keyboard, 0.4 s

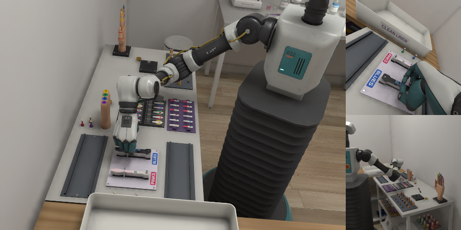R -48 817 800, 11 99 -1, -8 0 -100, 0, tips 17 35 106, 19 55 108, 7 44 67, -10 41 60, -21 41 54. Base. Camera 854, 7 63 78, 99 -11 0

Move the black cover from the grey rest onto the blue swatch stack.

> f6
